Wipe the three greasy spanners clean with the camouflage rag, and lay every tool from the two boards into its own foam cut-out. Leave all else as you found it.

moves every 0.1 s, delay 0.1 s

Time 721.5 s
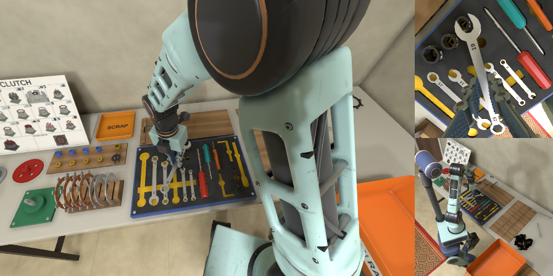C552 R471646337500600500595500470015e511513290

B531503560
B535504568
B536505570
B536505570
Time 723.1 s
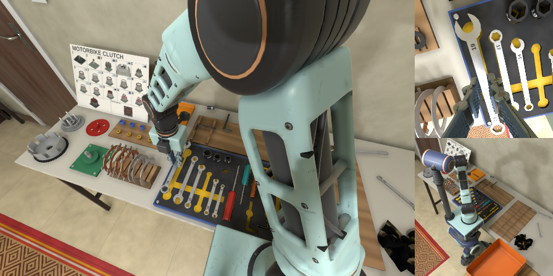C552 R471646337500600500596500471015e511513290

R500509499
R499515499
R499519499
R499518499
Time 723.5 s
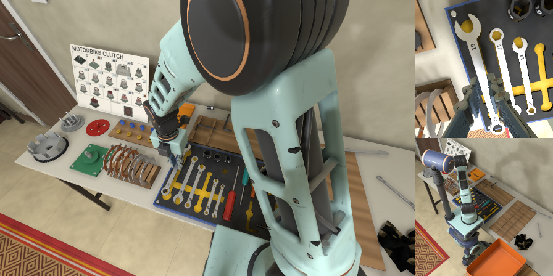C552 R471652336500600500596500471015e509516292

R500515499
R500512500
R500509499
R499506500
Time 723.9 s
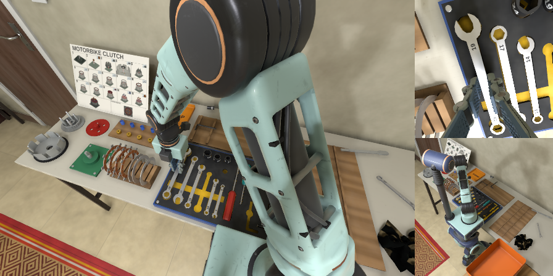C552 R471658336500600500596500471015e507519295

R500504500500500500510
R500502500500500500509
hold
hold
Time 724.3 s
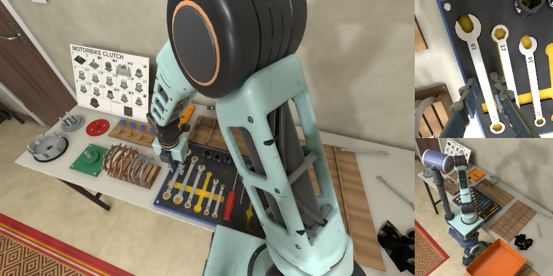C552 R471659336500600500596500471024e506519296

R500499500500500500536
R500493500
R501485501
R503477506
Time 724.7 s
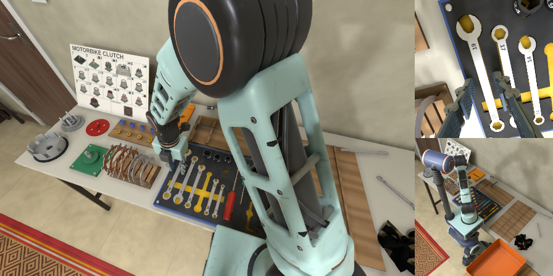C552 R471656336500600500596500471050e507518294

R505474515500499500500
R511483530502498499500
R516493543504498499500
R519499552505497498500
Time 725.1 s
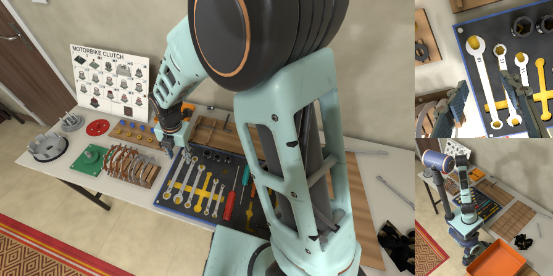C552 R475648348501600503596500473060e511516295

R521499557507496498500
R521500557508495498500
R521500556509495498500
R521500556509495498500
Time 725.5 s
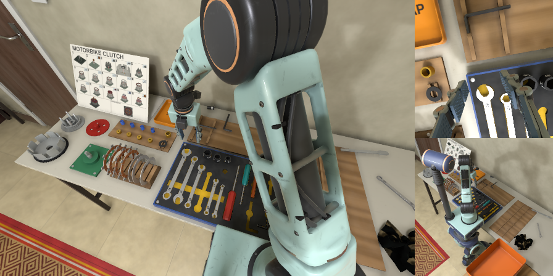C552 R484648372503599514598500480060e513522304

R521500557509495499500
R520500556508496499500
R521500557509496499500
R520500556509495499500
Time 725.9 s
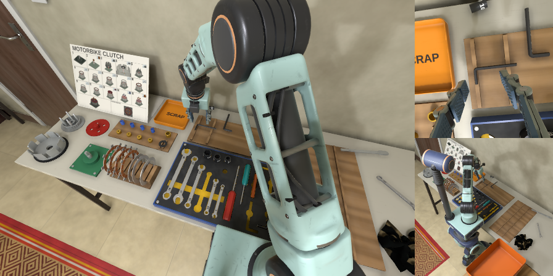C552 R493648398504597525599500486060e516529313

R520500555508496499500
R519500553506497500500
R517502547504498500500
R512505533
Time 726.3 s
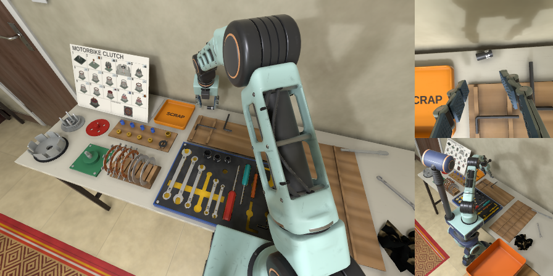C552 R502648420503594533600500491060e521539323

R505507519
R501504508
hold
hold
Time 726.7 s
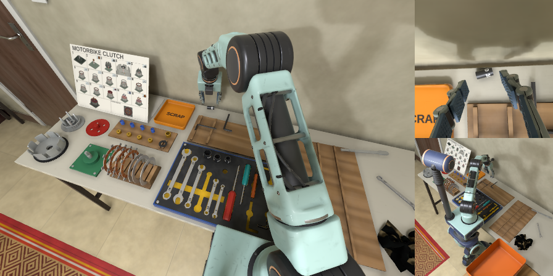C552 R503650425503594534600500491060e522544326

hold
R500507500500500500492
R500514500
R500522502
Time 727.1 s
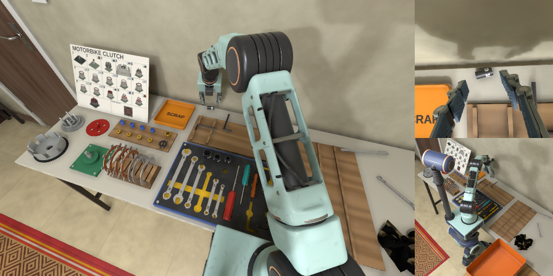C552 R503653425503594534600500491054e521545327

R501524503
R501522504
R501517504
R500511503
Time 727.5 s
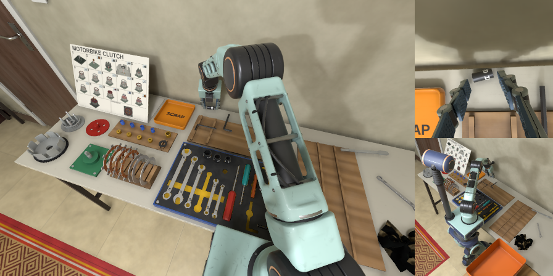C552 R504662427503594534600500491052e521551330

R500506502500499500476
R500503501
hold
hold
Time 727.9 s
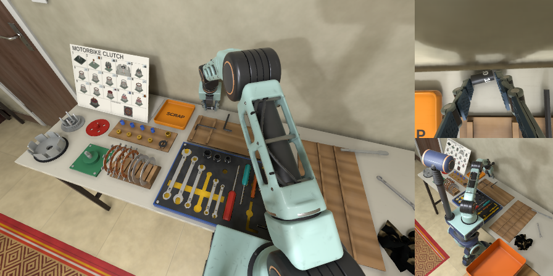C552 R504664427503594534600500492038e521553331

hold
hold
R500498500
R500492500
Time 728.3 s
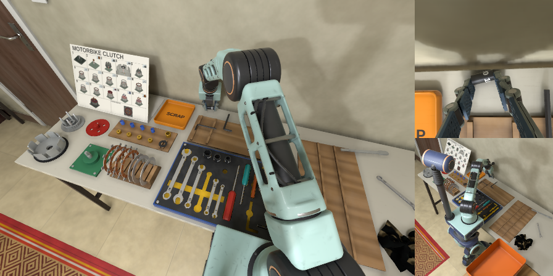C552 R504664427503594534600500492037e521553331

R500485500
R501479497499499500500
R502479492497498500500
R506485480495496500500
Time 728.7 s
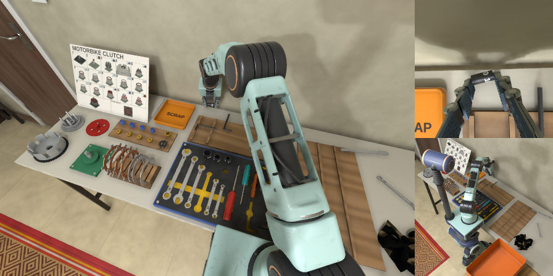C552 R504656426502595532600500493037e523548329

R510494467492494500500
R514498455490492500500
R516500448488490500500
R516500446487489500500
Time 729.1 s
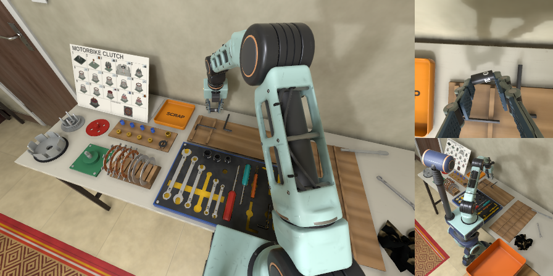C552 R510655408499598520600500505037e530537324

R515500450488490499500
R513500457489492499500
R512501461491493498500
R510503468493495499500
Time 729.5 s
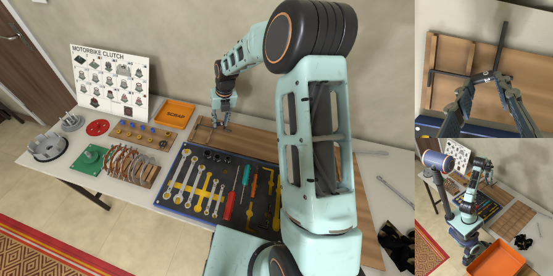C552 R516655389499600505598500519037e535530319

R507506474495496499500
R504511486
R502515494
R501513499499500500500
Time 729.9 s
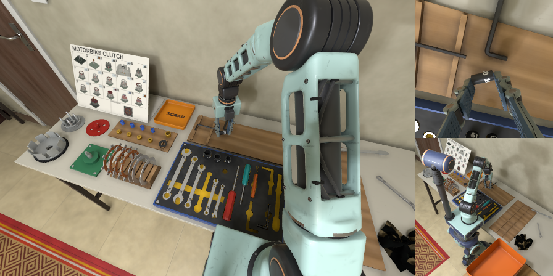C552 R518659381500600500598500522037e537530318

R500508500500500500515
R500503500500500500500
R500501500
hold
